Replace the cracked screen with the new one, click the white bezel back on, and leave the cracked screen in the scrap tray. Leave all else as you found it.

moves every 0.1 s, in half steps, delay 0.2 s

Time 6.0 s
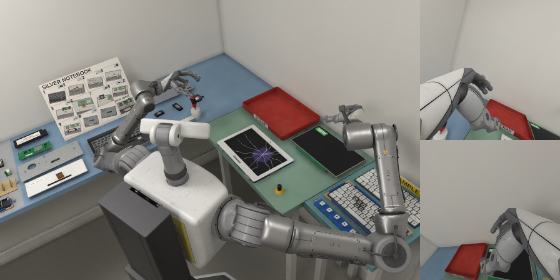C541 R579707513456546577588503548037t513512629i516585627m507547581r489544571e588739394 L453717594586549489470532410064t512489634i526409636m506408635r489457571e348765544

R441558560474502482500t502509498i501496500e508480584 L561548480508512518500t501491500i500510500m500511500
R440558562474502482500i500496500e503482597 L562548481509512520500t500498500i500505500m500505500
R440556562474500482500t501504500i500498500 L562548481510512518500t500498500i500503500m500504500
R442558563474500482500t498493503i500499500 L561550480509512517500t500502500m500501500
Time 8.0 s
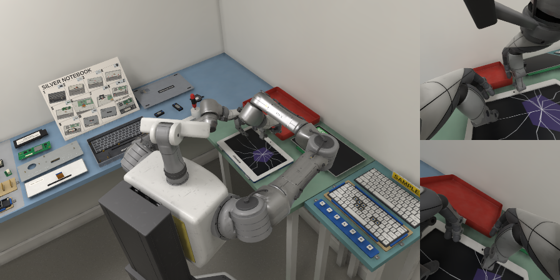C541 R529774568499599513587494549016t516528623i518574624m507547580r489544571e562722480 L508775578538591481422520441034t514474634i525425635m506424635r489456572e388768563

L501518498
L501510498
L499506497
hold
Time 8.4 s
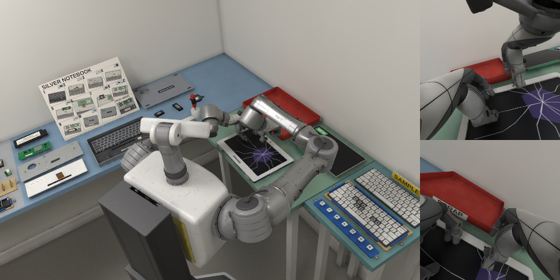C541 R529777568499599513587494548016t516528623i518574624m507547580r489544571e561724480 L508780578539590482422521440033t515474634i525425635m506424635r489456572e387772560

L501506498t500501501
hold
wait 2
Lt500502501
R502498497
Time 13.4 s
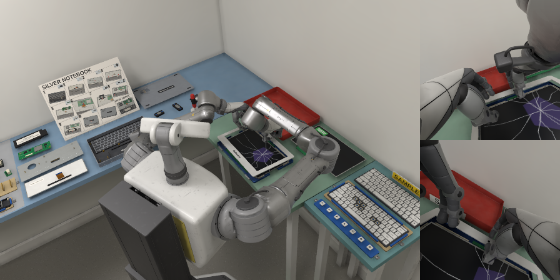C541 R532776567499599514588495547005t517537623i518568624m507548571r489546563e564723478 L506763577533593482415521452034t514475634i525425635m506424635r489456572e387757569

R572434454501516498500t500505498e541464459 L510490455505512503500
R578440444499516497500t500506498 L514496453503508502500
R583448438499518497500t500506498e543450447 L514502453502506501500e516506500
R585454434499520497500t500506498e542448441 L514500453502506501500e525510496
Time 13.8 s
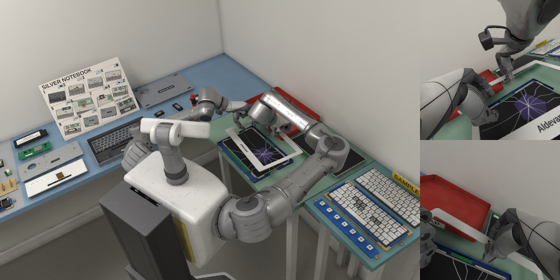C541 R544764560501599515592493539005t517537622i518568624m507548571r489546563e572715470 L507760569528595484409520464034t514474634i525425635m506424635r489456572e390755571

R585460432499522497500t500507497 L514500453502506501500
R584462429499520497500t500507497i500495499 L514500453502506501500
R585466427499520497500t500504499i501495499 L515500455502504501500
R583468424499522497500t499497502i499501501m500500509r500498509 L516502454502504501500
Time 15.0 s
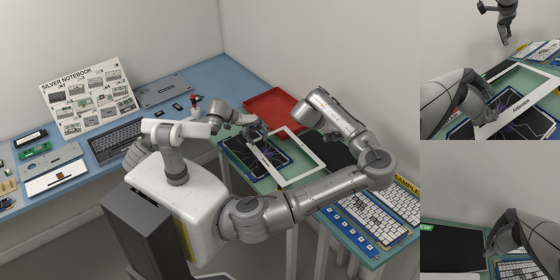C541 R585748523511599513599489504000t519545623i519558625m507547580r489544572e589699436 L514761547524596485406520473033t515474634i525425635m506424635r489456572e403760570

Rm500500496r500500497
R499498497m500500497r500500497
Ri501497498m500500497r500501497
hold
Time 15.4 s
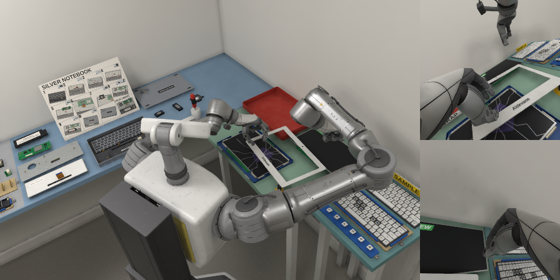C541 R585748524511599513599488504000t519546623i520558624m507547577r489544569e588699436 L514761547524596485406520473033t515474634i525425635m506424635r489456572e403760570

hold
Rt501503498i500497498
hold
Rm500500499
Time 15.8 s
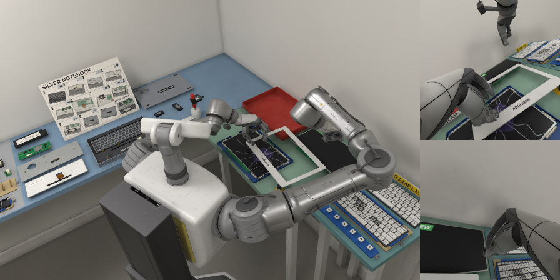C541 R585748524511599513599488504000t519546623i520558624m507547574r489545566e588699436 L514761547524596485406520473033t515474634i525425635m506424635r489456572e403760570

Rt500502499
Ri500498499
hold
hold
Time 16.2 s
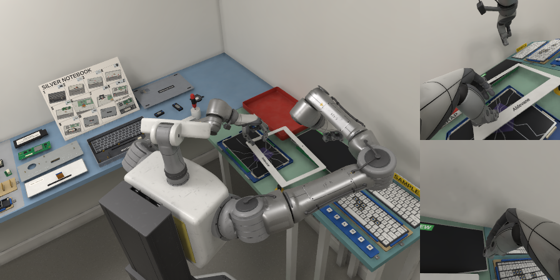C541 R585748524511599513599488504000t519546622i520558624m507547574r489545566e588699436 L514761547524596485406520473033t515474634i525425635m506424635r489456572e403760570

R495502501500498500500t500500499i500500499m500500501 L496496500
R489506507500494500500t498491500i499508500m500500502r500499503 L492494505
R480516518501488503500t497483500i498515500m500501504r500499505 L484490511
R470526531501484503500t497483500i498516500m499501504r500499505 L476484521
R463532539501480503500t498489500i499510500m500500502 L470480524
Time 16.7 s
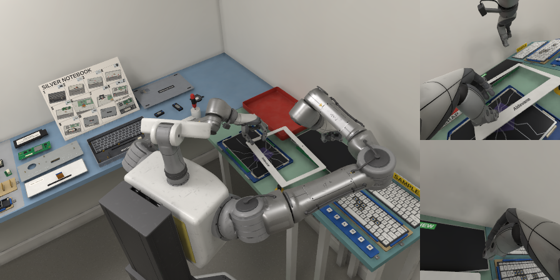C541 R583750526510599513599489509003t518538622i518566624m507547576r489544568e588700437 L513760549524596485406520473033t515474634i525425635m506424635r489456572e401759570

R459534541501476503500m500500502 L468478527
R459536541500474504500m500499502 L468478527
R459536541500476504500i500499500 L469478526
R459536541502478504500 L474482520
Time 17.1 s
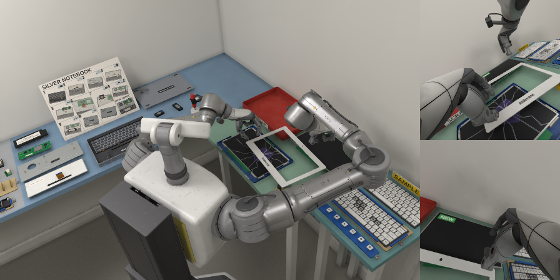C541 R575758534505599514597492524018t516527622i517575624m507547579r489543571e587704443 L506756554524596485406520473033t515474634i525425635m506424635r489456572e393754572

R459536541502480504500t500501500 L483488513
R462536540501486503500i500499500 L491492507
R463536539502492501500 L496496502
R468530530
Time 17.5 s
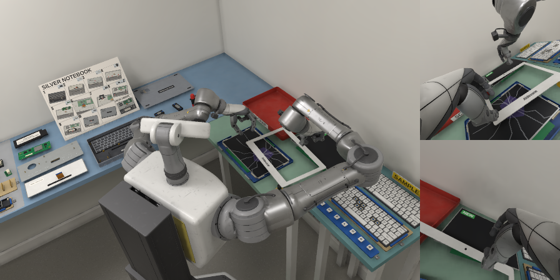C541 R567765543501599514593494537017t516527622i517574624m507547580r489543571e584709450 L503754558524596485406520473033t515474634i525425635m506424635r489456572e389751572

R477520519
R489510510
hold
L499498497
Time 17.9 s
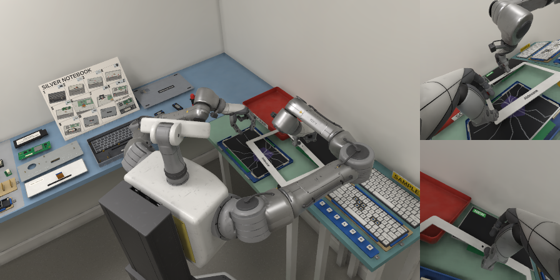C541 R562770548501599515592494539017t516528622i517574624m507547580r489543571e582712455 L502754558524596485406520473033t515474634i525425635m506424635r489456572e388751572

hold
R499498497
hold
hold
R498498496 L500496496
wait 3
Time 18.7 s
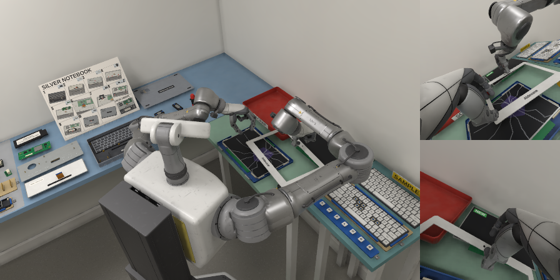C541 R561771548501599515592494539017t516528622i517574624m507547580r489543571e582712456 L502753558524596485406520473033t515474634i525425635m506424635r489456572e388751572

R501508498
R501518498499498502500
R501526498
R501528498 L499498497
R499522497
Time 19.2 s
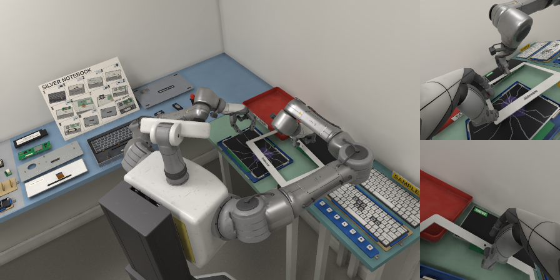C541 R562773548500599514592494539017t516528622i517574624m507547580r489543571e582714456 L502753558524596485406520473033t515474634i525425635m506424635r489456572e389751572

R499514497
hold
hold
Rt500501500i500498500
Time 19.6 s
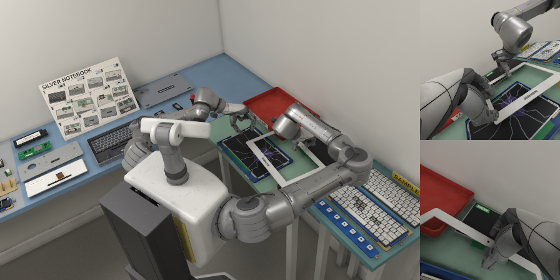C541 R562777548500599514592494539017t516528622i517574624m507547580r489543571e581716456 L502753558524596485406520473033t515474634i525425635m506424635r489456572e388751572

Rt501505500i501495500
hold
Rt501505500i501495500
Rt501504500i500495500
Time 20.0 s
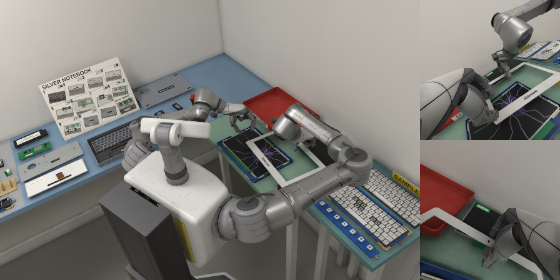C541 R562778548500599514592494539011t516531622i518570624m507547580r489543571e581716456 L502753558524596485406520473033t515474634i525425635m506424635r489456572e388751572

Rt501504500i500495500
Rt501504500i500495500
Rt500501500i500499500
Rt500504498i501495497m500500499r500500499
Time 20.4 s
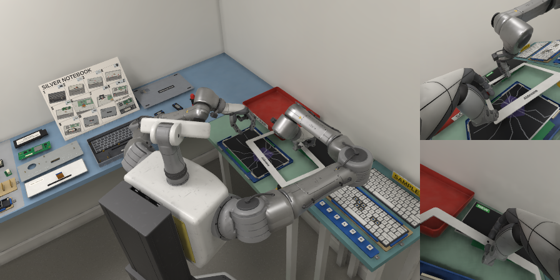C541 R562778548500599514592494539006t517535622i518566624m507547580r489543571e581716456 L502753558524596485406520473033t515474634i525425635m506424635r489456572e388751572

Rt500506498i501494497m500500497r500500497
Rt500507498i501492497m500500496
Rt500508498i501492497r500500497
Rt501509497i502491496m500500497r500500497
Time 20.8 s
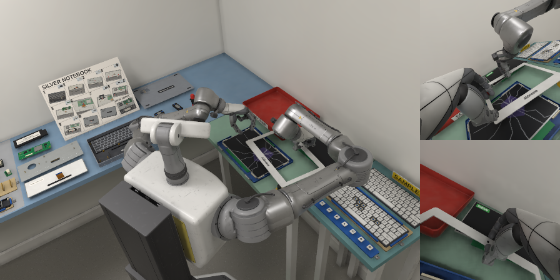C541 R562778548500599514592494539006t517534622i518566624m507547578r489543569e581716456 L502753558524596485406520473033t515474634i525425635m506424635r489456572e388751572

R499492497t501510497i502490496m500500497r500500497
R499484497t501511496i502489495m500500497r500501497
R499472497t501512496m500500497r500501497
R499462497498500499500t501513495i501488494m500500497r500501497
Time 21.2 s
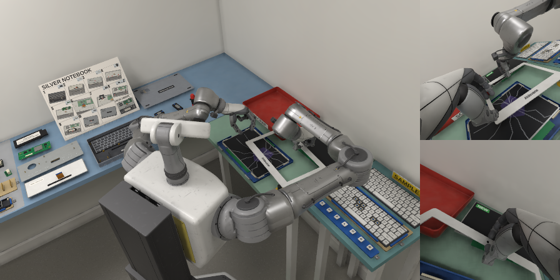C541 R562776548500599514592495539006t517534623i519566624m507547573r489544565e582715456 L502753558524596485406520473033t515474634i525425635m506424635r489456572e388751572

R501462498t501513495i502488494m500500497
R501470498497500501500t501514495m500501498r500501498
R501482498t501514495m500501498
hold
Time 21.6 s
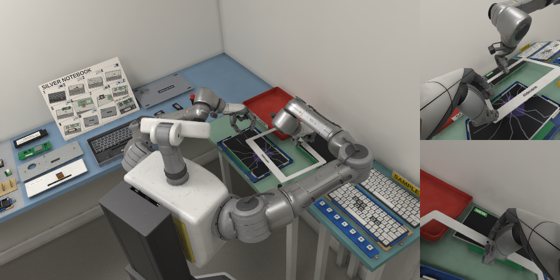C541 R562770548500599513592495539006t517534623i519565624m507547570r489545562e581711456 L502753558524596485406520473033t515474634i525425635m506424635r489456572e388751572

R499498497t502514495m500501499r500501499
hold
R500498496t502513495i502489495r500501499
R510492487500502500500t501512495
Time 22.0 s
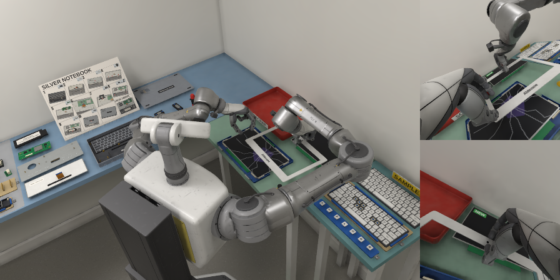C541 R562769548500599513592495539006t517534623i519565624m507548568r489546561e581711456 L502753558524596485406520473033t515474634i525425635m506424635r489456572e388751572

R523486477500506500500t501512496i501490496e511502481
R542472460501510498500t502511496
R556460445502516497500t501511496 L501500494
R564448436501522494500i502491496 L507502484
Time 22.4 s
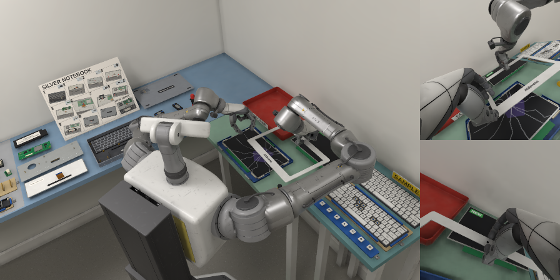C541 R566766544501599513593494536007t517534623i518565624m507549568r489547560e584710452 L502753558524596485406520473033t515474634i525425635m506424635r489456572e388750572

R560440434501526494500 L518504469502502501500
R560440431500530496500 L535508449502504501500
R560446426500530496500i501491496 L550514427502504501500
R562458418499530497500 L558516414503504502500
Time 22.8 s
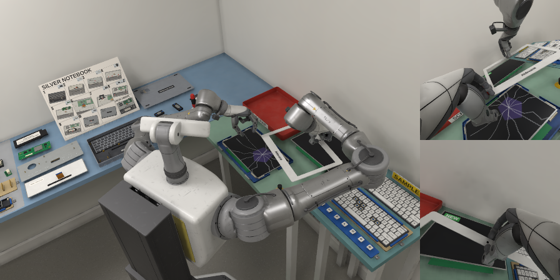C541 R578757533506599514597491522006t517534623i519565624m507549568r489547560e587704443 L505754554524596485405519474033t515474634i525425635m506424635r489456572e391752572

R561468413499528497500 L560516410503506502500
R561474409499528497500 L558518406503506502500
R558478406498528496500 L553518406503506499500
R552484405498528499500 L544518403503506499500
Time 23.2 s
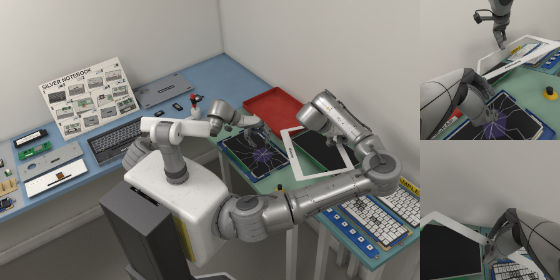C541 R593748514512599512599488499007t517534623i519565624m507549568r489547560e591697426 L519759535521597486404518478033t515474634i525425635m506424635r489456572e414758570

R547488402498526499500 L533520401502508501500
R541494399498524499500 L523522395503508502500
R538496397498524499500 L517524396503508502500
R536496400498522499500 L513526408
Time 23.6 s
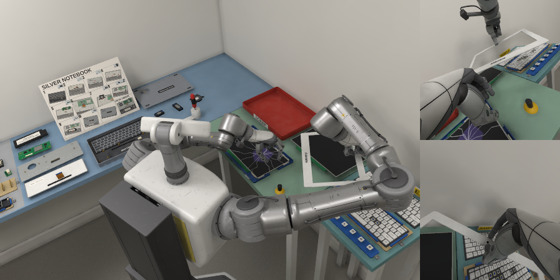C541 R604746494515598509597487481007t517534623i519565624m507549568r489547560e592695410 L527763514520597487403518483033t515474634i525425635m506424635r489456572e431763564

R534496408498520499500 L508528423502504501500
R525496431498516499500 L504524451
R515498455498512499500 L501518475
R505498480 L498510492
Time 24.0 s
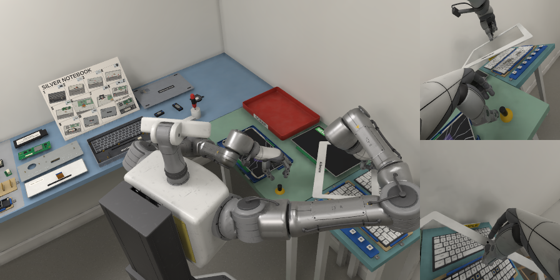C541 R611746475517598507593486467007t517534623i519565624m507549568r489547560e590693395 L529769498519598489402517486033t515474634i525425635m506424635r489456572e441768556

L498504496
hold
hold
hold
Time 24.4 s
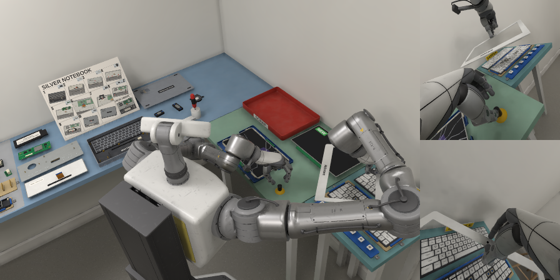C541 R612746473517598506593486465007t517534623i519565624m507549568r489547560e590693393 L529770497519598488402517486033t515474634i525425635m506424635r489456572e442770555

hold
R495496501 L496498502
L495498504
R495496501
L496498500
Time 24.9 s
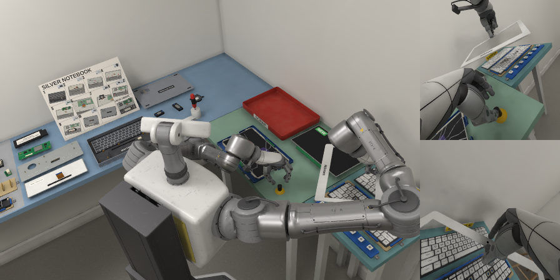C541 R612746473517598506593486465007t517534623i519565624m507549568r489547560e590693393 L529770497519598488402517487033t515474634i525425635m506424635r489456572e441770555

hold
hold
Ri501492497 L498506499
L499516502
L499528502500502500500
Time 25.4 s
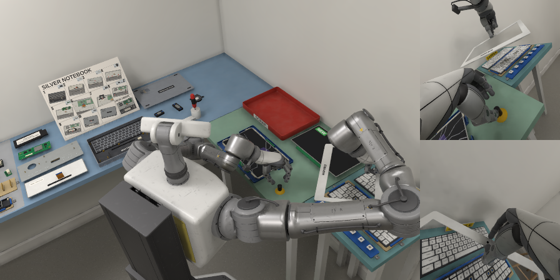C541 R612746473517598506593486465007t517534623i519565624m507549568r489547560e590693393 L529770497519598488402517487033t515474634i525425635m506424635r489456572e441770555

L499534502t500499500i500501500m500501500
L497532501t501496500i500505500m500504500
L497526501
L497518501t501496500i500505500m500504500
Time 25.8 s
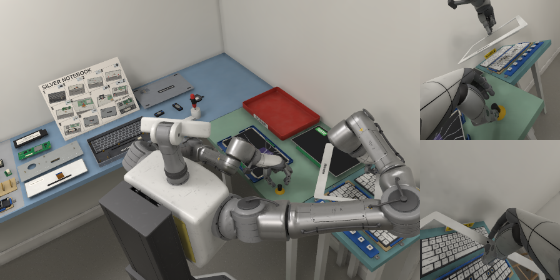C541 R612746473517598506593486465006t517535623i518566624m507549568r489547560e590693393 L529776497518598488402517487032t515474634i525425635m506425635r489456572e437773554

L498510499t501497500i500505500m500504500
L498504499t501497500i500505500m500504500
Lt500497500i500505500m500504500
L496500500t501497500i500505500m500504500
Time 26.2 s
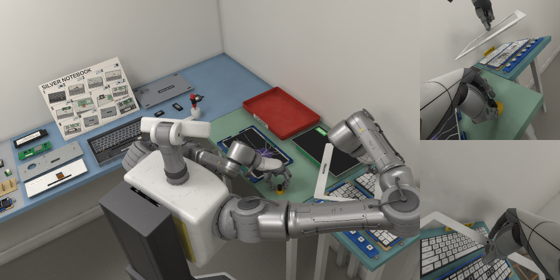C541 R612746473517598506593486465006t517535623i518566624m507549568r489547560e590693393 L529780498518598488402517487021t515469634i525432635m506430635r489456572e436775553

L496500500t501497500i500505500m500504500
Lt501496500i500505500m500504500
L498498499i500502500m500504500
Lt500501500i500500499m500504500
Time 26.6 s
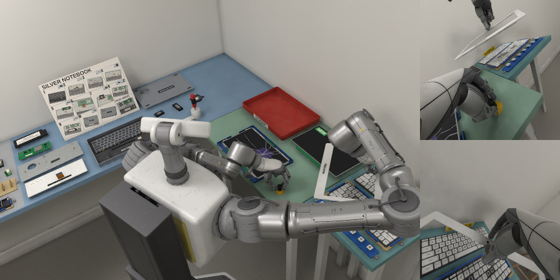C541 R612746473517598506593486465006t517535623i518566624m507549568r489547560e590693393 L529780498519598488402517487013t516466634i526437636m506435635r489456572e436775553

L497496501t500495499i499504499m500502499r500500499
L497492501t501485495i498508497m500505497r500500497
L495486504501498498500t502481494i498509497m500506496
L491472515501494498500t501483494m500506497r500500497
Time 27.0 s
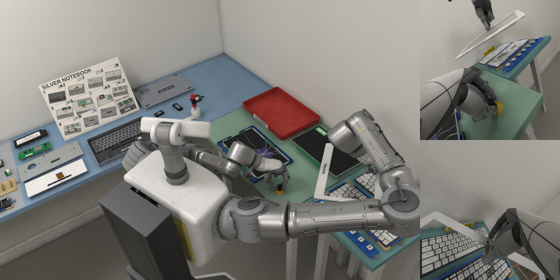C541 R612746473517598506593486465006t517535623i518566624m507549568r489547560e590693393 L529780498518598488402517487011t516465634i526439635m506437635r489456571e436775553

L486462531500488500500t501483495i499509497m500507497r500500497
L479460555500480500500t501483495r500500497
L472466574500474500500t501483494r500500497
L466478589500472500500t501483494i498509497r500499497
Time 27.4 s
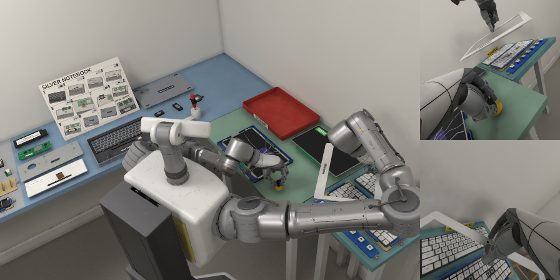C541 R612746473517598506593486465006t517535623i518566624m507549568r489547560e590693393 L528774502520598490403517482008t516463634i526440635m507438634r489456567e435772556

L464488595500472500500t501481493i497510496m499509496r500499497e443486529
L463494597502470501500t502479492i497511496m499510496r500499497e440486527
L465494598502470501500t502479492r500499497
L465494598500470500500t502478492i497512496m500510496
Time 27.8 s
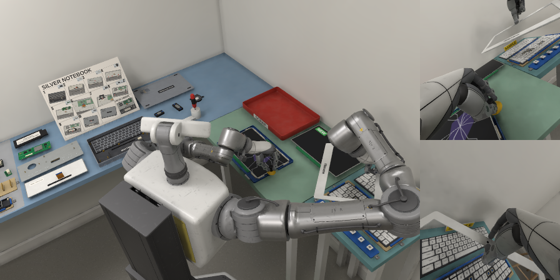C541 R612746473517598506593486465006t517535623i518566624m507549568r489547560e590693393 L522771518521597493408517465007t517462634i526441635m507438634r489455564e427770560

L464496595500472500500t502478491i497512495r500499498
L465498591502474501500t502478491r500499499
L469500584503478499500t502478491
L474506571503484499500t502478491
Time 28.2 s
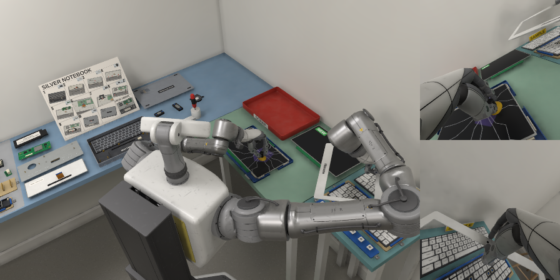C541 R612746473517598506593486465006t517535623i518566624m507549568r489547560e590692393 L514770541522598497418517445005t517462634i525441635m507439635r489454560e412768564

L479512555500490500500t501478492
L486512536t501478492
L490510520t501478492
Lt501478492
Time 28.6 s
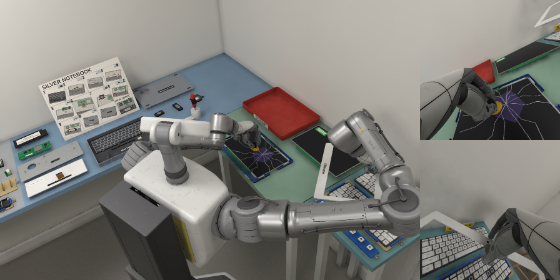C541 R612746473517598506593486465006t517535623i518566624m507549568r489547560e590692393 L510771555522598500424517437005t517461634i526441635m507439635r489453560e404767565

L497500501503500499500t501478491
Lt501478491
L498498499t501478491
L498500499t501478491
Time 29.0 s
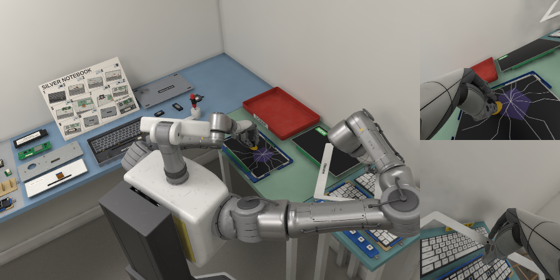C541 R612746473517598506593486465006t517535623i518566624m507549568r489547560e590692393 L509773557522598500424517437005t517461634i526441635m507439635r489453560e402768565

L498506499t501479491
L497514498499498502500t501479491
L497522498t501479492e495506497
L498526496t501478492i498511496
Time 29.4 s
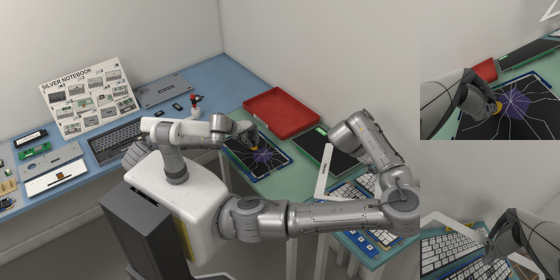C541 R612746473517598506593486465006t517535623i518566624m507549568r489547560e590692393 L509774557522598501424518437005t517461633i526441635m507439635r489453560e402768564

L497522498t501478492
L498516499t501478492
L498510499t501478492
L498508499499500502500t501479492m499510495
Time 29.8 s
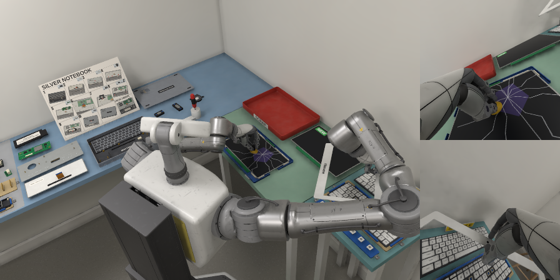C541 R612746473517598506593486465006t517535623i518566624m507549568r489547560e590693393 L509778556521598501425517436005t517461634i526441635m507439635r489453560e401770563

Lt501479492
Rt502511495 Lt501479492
L498502499t501479492
L498496499t501479492
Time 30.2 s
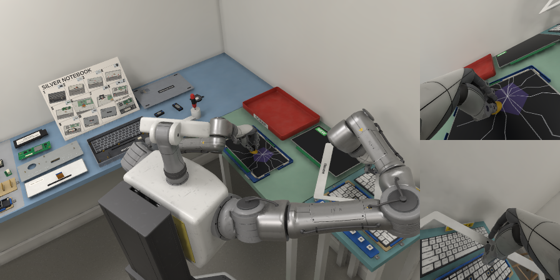C541 R612746473517598506593486465006t517535623i518566624m507549568r489547560e590693393 L509778556521598500425516436004t517461633i527442635m507439634r489453560e401770563

L498486499t501479492
L498474499t501479492
L498454499t501479491
L497442498t501479491
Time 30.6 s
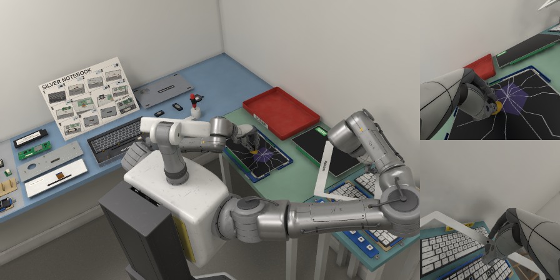C541 R612746473517598506593486465006t517535622i518566625m507549568r489547560e590693393 L509778556520598500425516436005t517461634i527442635m507439634r489453560e402769563

L497444501t501479491
L497458501t501479492
L498476499t501479492
Lt501479492
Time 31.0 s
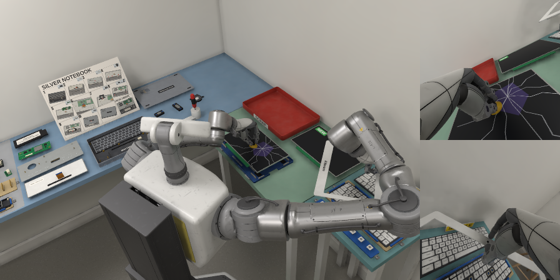C541 R612746473517598506593486465006t517535622i518566625m507549568r489547560e590693393 L509767556521598500425516436005t517461633i527442635m507439634r489453560e406764567

Lt501479492
L496496500t501479492
Lt501479492
Lt501479492
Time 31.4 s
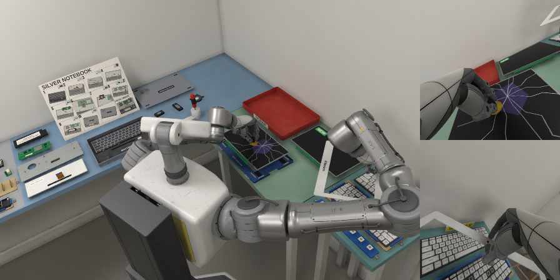C541 R612746473517598506593486465006t517535622i518566625m507549568r489547560e590693393 L509766556521598500425516436005t517461633i527442635m507439634r489453560e406763567

L498498499t501479492
L499498502t501479492
L506496513t501479492
L516496528t501479492
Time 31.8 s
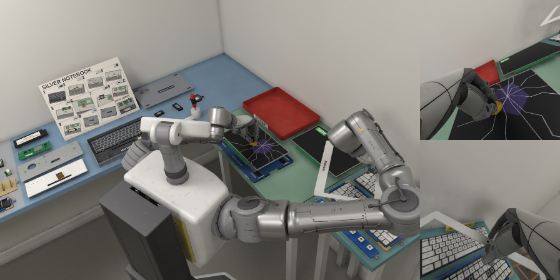C541 R612746473517598506593486465006t517535622i518566625m507549568r489547560e590693393 L509766556521598500425516436005t517461633i527442635m507439634r489453560e406763567

L531496553t501479492
L544494575t501479492e518476513
L552492589t501479492e523470516
L556494594t501479492
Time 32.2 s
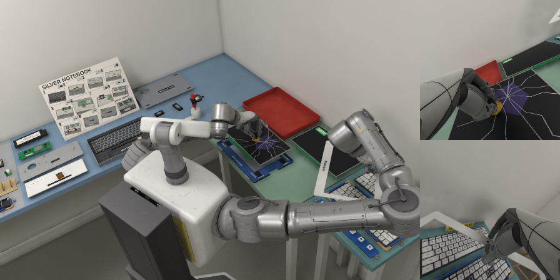C541 R612746473517598506593486465006t517535622i518566625m507549568r489547560e590693393 L515765566520598500425515436005t517461633i527442635m507439634r489453560e408760569

R498496499502500501500 L556494594t501479492
L556494594501500498500t501479492
R497498498 L556496594t501479492
L557500597t501479492
